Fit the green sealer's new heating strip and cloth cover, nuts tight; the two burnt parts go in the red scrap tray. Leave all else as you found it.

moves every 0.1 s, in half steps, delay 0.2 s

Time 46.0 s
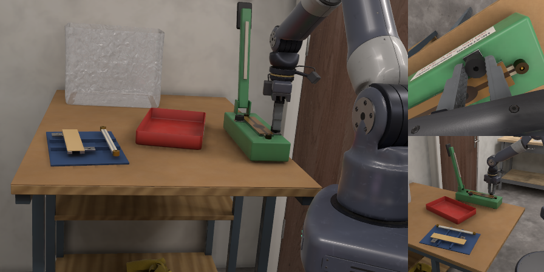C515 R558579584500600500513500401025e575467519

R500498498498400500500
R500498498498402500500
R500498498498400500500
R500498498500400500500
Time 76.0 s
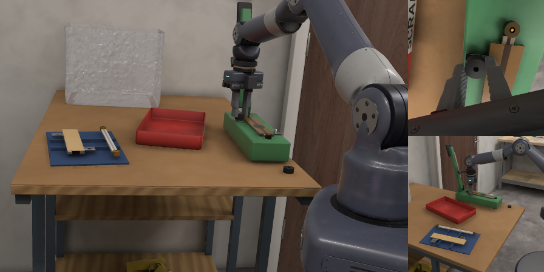C515 R535580612500600500574500568026e563491538

R500498498500384500500
R500498498500384500500
R500498498500384500500
R500498498500382500500
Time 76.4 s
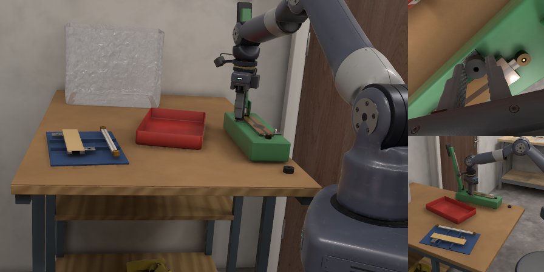C515 R535580612500600500506500600026e563491538

R500498500500380498500
R500498500500384498500
R500498500498384500500
R500498500498380500500
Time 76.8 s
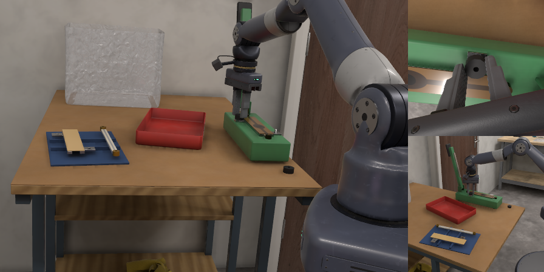C515 R535580612500600500419500559026e563491538

R500498500500382500500
R500498500500382498500
R500498500500382498500
R500498500500384500500
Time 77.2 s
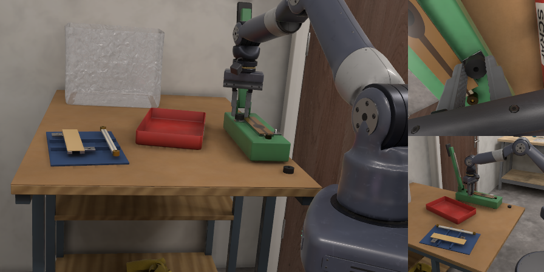C515 R535580612500600500404500472026e563491538

R500498500500384500500
R500498500500380500500
R500498500500384500500
R500498500500382500500
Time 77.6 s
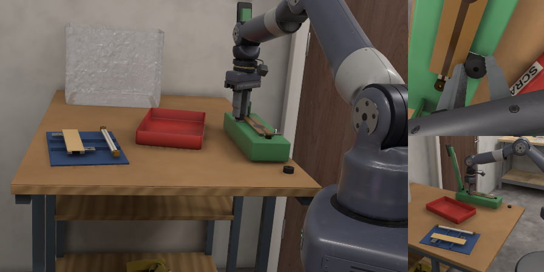C515 R535580612500600500451500413026e563491538

R500498500500382500500
R500498500500380500500
R500498500500384500500
R500498500500384500500
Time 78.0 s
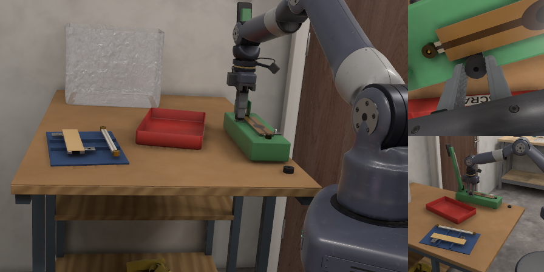C515 R535580612500600500548500412026e563491538

R500498498500382500500
R500498498500382498500
R500498498500390498500
R500498498500432500500
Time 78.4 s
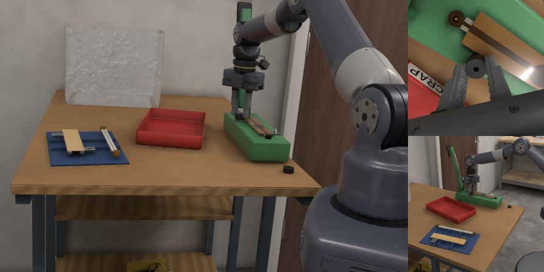C515 R535580612500600500596500472026e563490538

R500498498500476500500
hold
hold
R500498498500500500510
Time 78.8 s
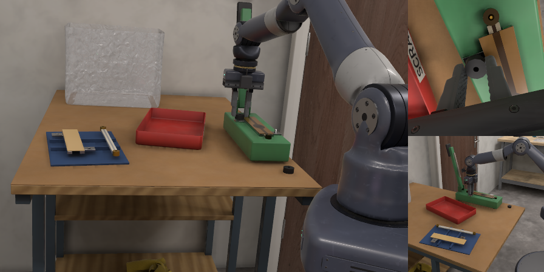C515 R535580612499600500599501513026e563490538

R500498498500500500508
hold
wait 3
R500498498500522500500
R500498498500562500500
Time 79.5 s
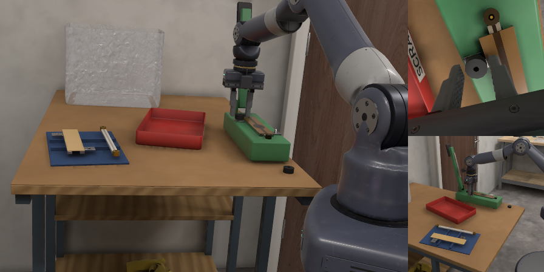C515 R535579612499600500599500513034e563490538

R500498498500590500500
R500498498500600500500
R500498498500600500500
R502498499500600500500
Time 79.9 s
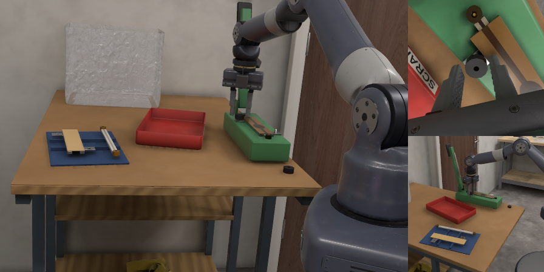C515 R535579612500600500589500455034e563490538

R502500499500598500500
R500500500500598500500
R500498498502598500500
R500498498502600500500
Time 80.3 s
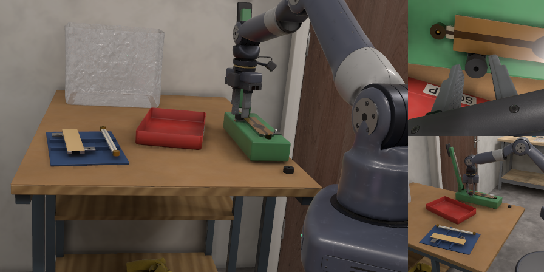C515 R535580612500600500542500409034e563491538

R500498498500600500500
R500498498500600500500
R500498498500576500500
R500498498500536500500
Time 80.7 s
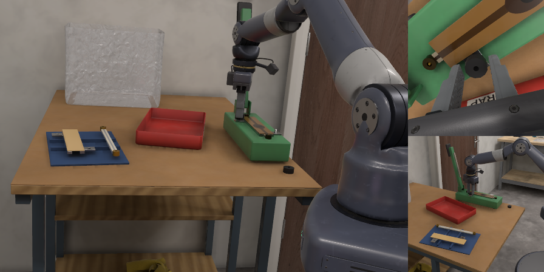C515 R535580612500600500468500405034e563491538

R502498499500510500500
R502498499
hold
R500498498500498500466
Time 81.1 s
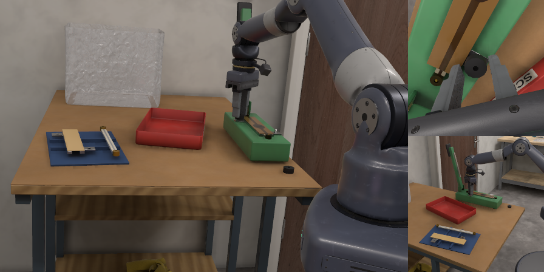C515 R535579612501600500445500417034e563491538

hold
hold
hold
hold
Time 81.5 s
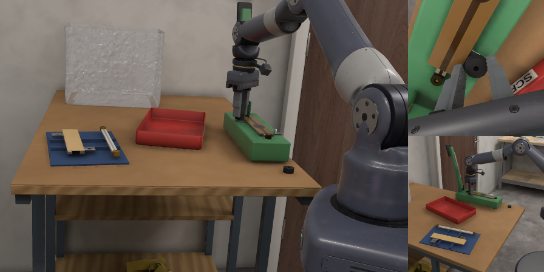C515 R535579612501600500445500416025e563491538

hold
R500500498500478500500
R500500498500438500500
R500498500500410500500
R500500500500402500500
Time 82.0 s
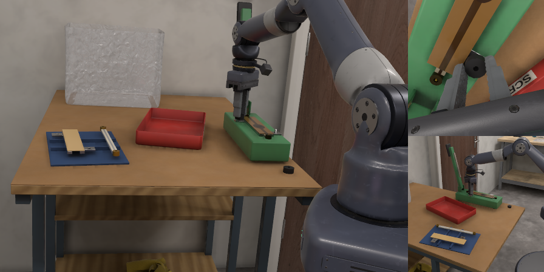C515 R535579612501600500465500406025e563491538

R500500500500400500500
R500498500500398500500
R500498500500400500500
R500500500500400500500
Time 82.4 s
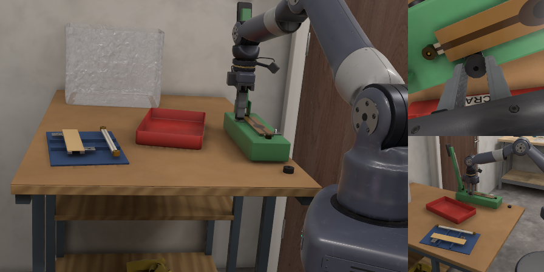C515 R535579612500600500539500408025e563490538

R500500500498398500500
R500498500498400500500
R500498500500402500500
R500498500500400500500
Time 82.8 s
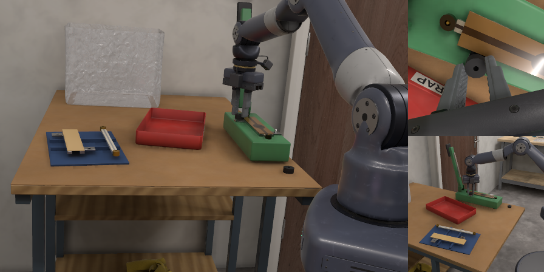C515 R535579612500600500588500452025e563491538

R500498498500422500500
R500494498500464500500
hold
hold
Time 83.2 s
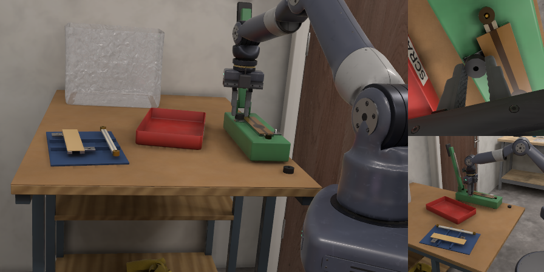C515 R535579612500600500599500513025e563490538

hold
R500482498
R499466496
R495464478502514500500
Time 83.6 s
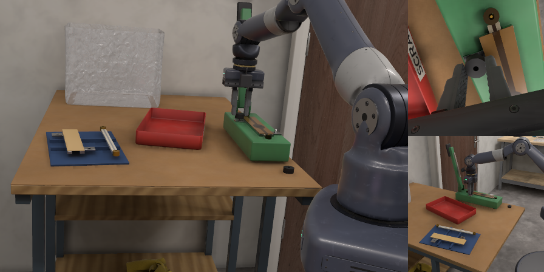C515 R535578612500600500599500513025e563490538

R486472454500532500500
R476482425500544500500
R469494403500550500500
R466498391500552500500
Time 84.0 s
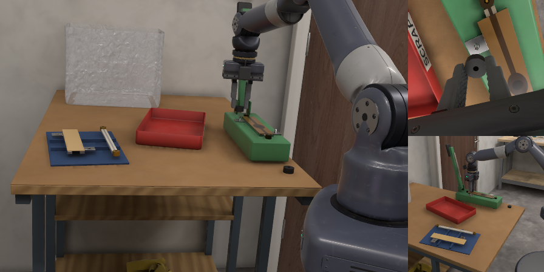C515 R532572603500600500600500492025e563481530

R466500391500554500500
R466508391500558502500
R468522400500560502500
R477556429500562500500
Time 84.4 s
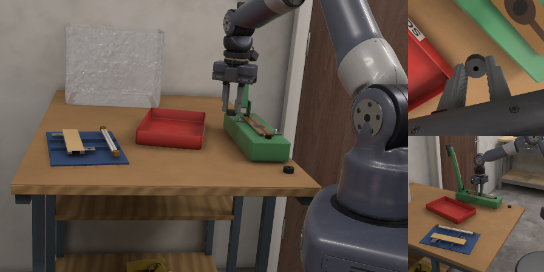C515 R524572579500600501588500452025e561469516

R488586462498560500500
R495588485498550501500
R499574496500536502500
R502548500502518500500
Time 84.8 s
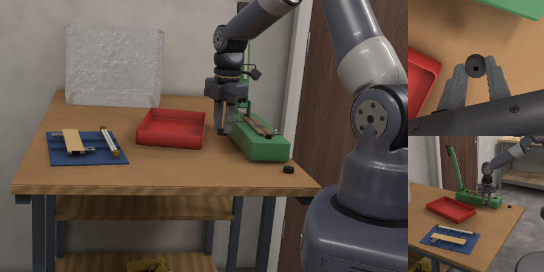C515 R521588569500600500559499419025e556472517

R502530499502508500500
R500512498
hold
hold
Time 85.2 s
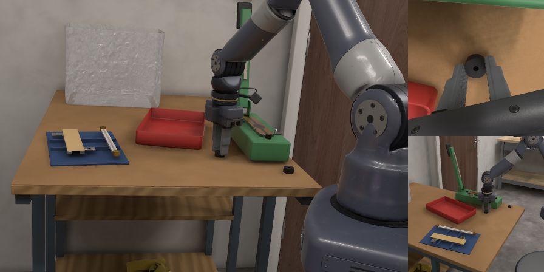C515 R521596569500600501552500414025e554475520

R500502500500500500520
hold
hold
R502498499
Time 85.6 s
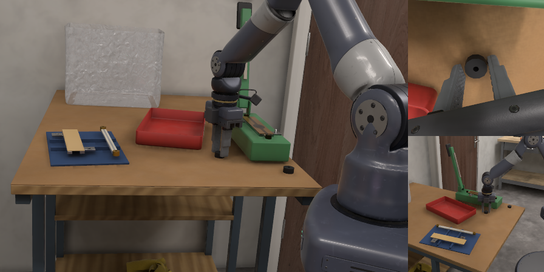C515 R521596569500600500551500414040e554476520

hold
hold
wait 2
R500482500500498500509
R500466500500504502500
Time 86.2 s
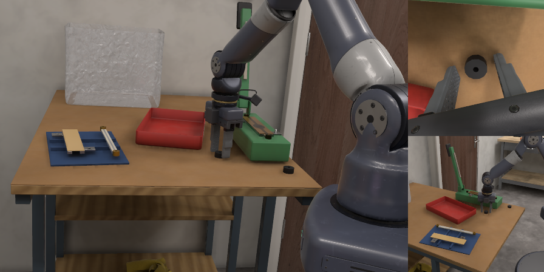C515 R521596569500600500551500414045e554475520

R500450498496530507500
R502440499495558513500
R504434507495578519500
R511438515497586524500
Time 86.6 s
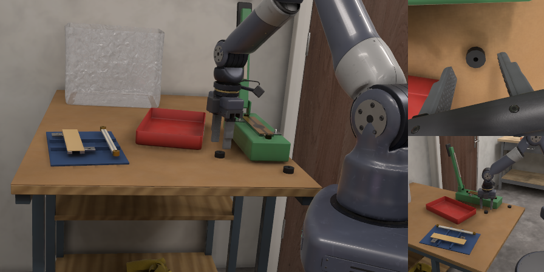C515 R521586569495600499531501405054e558470516

R523448526500588525500
R535462537505588524500
R546476548510588521500
R557486556512590519500
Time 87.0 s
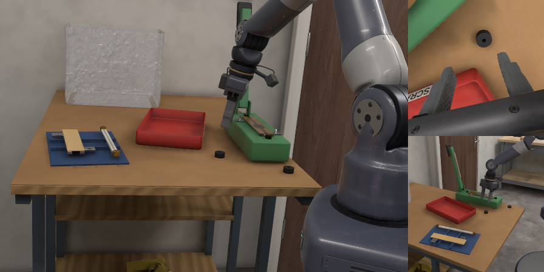C515 R527574576477597511457501410054e568464511

R564494562514588518500
R567496565517586514500
R565498558518580510500
R556496550519570506500
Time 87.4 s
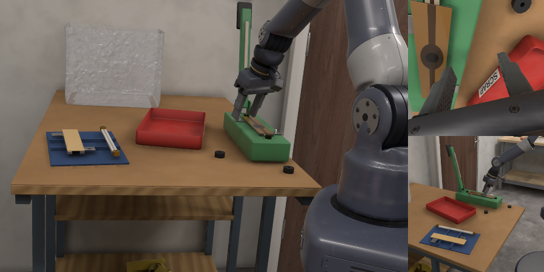C515 R541573590482591537410500456054e573462510

R534498529512544503500
R512498511
R501498502502502499500
hold
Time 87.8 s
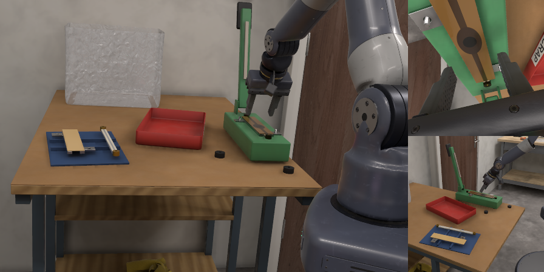C515 R547572595491588546402500481054e574462510

R499500498
hold
R500500500
R500514510
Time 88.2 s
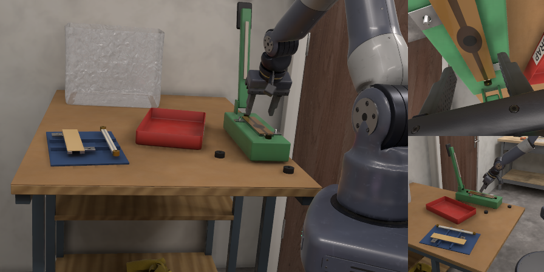C515 R547573595491588547402500481054e573462510

R497532524
R497540524
R499536512
R500522502
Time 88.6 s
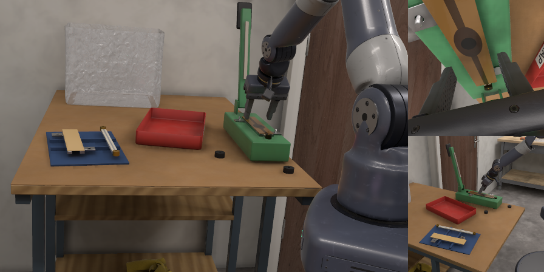C515 R546578599491588547402500481054e572466516

hold
hold
hold
R502498500500500500479
hold
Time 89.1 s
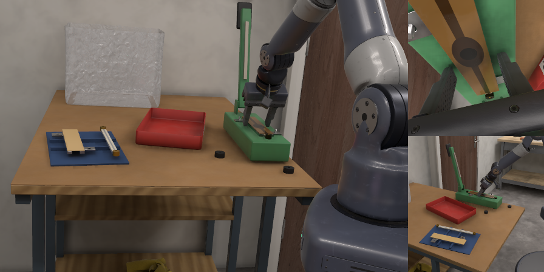C515 R546581600491588547402500481054e571467518

hold
R500500498
hold
R500500498500500500492
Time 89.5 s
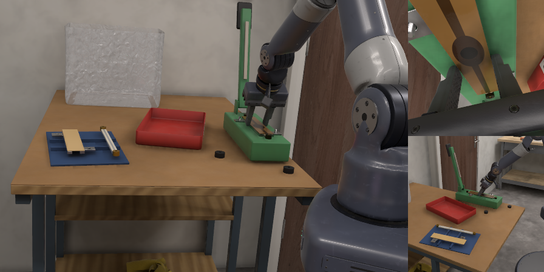C515 R546581600491588547402500481040e571467518

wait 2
R500478498
R498456500
R485444503500502500500
R468444507500504500500
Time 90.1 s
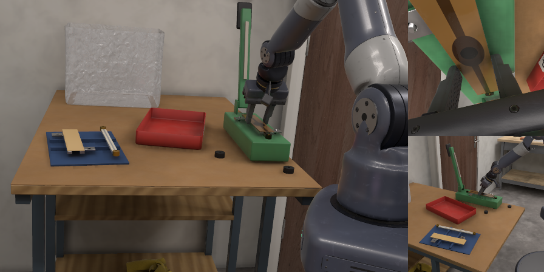C515 R546575600491588547402500481040e572465515

R433464513500506500500
R401486520500508500500
R388500521500510500500
R388498521501510502500
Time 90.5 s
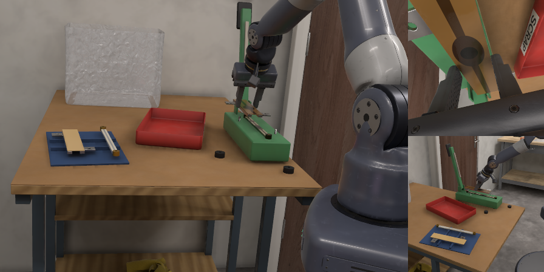C515 R532569602494588547401501486040e566466514

R384496522501508502500
R386498523500508500500
R386498523500510500500
R388500521502510500500
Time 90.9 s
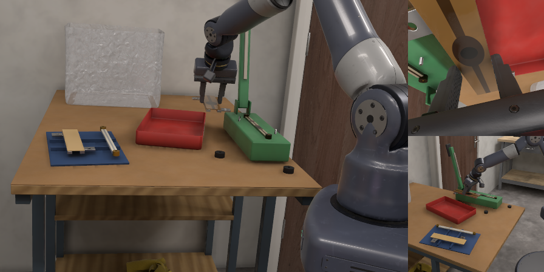C515 R506569607497588547400501493040e552476519

R393506520501508502500
R399516520501508502500
R433538515
R468554507
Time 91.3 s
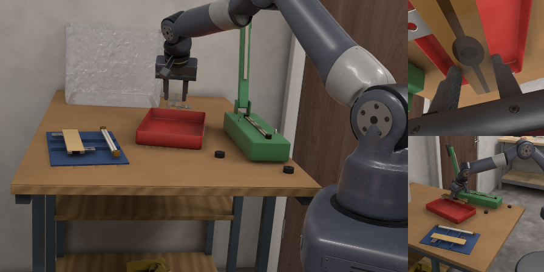C515 R483572612501588547400500500040e537494525

R493534503
R500508500
hold
hold
